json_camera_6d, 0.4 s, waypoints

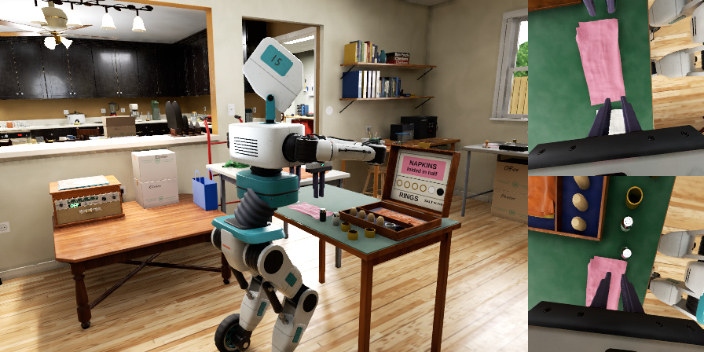R 267 92 1732, 3 98 21, -85 14 -51, 23. L 166 60 1889, 3 98 21, -85 13 -52, 23. Base. Camera 578, -2 -98 -21
{"right": {"position": [0.267, 0.092, 1.732], "rotation": [0.530, 0.165, -0.832, -0.847, 0.136, -0.513], "gripper": 0.023}, "left": {"position": [0.166, 0.060, 1.889], "rotation": [0.534, 0.164, -0.830, -0.845, 0.133, -0.517], "gripper": 0.023}, "base": [0.000, 0.000, 0.000]}

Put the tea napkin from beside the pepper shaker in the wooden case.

{"right": {"position": [0.248, 0.163, 1.735], "rotation": [0.515, 0.174, -0.839, -0.857, 0.128, -0.500], "gripper": 0.023}, "left": {"position": [0.149, 0.130, 1.895], "rotation": [0.519, 0.173, -0.837, -0.855, 0.125, -0.504], "gripper": 0.023}, "base": [0.000, 0.000, 0.000]}
